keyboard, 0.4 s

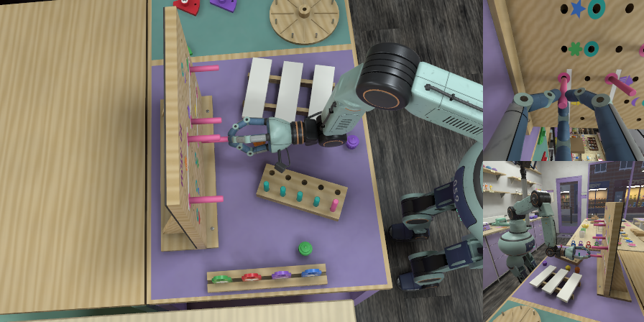R -97 1247 524, -100 2 -6, -5 -87 50, 7, tips 0 -13 145, 9 6 143, -10 5 144. Base. Camera 1368, -6 94 35, 100 6 0

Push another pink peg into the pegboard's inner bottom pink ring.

> a12 s1 z6
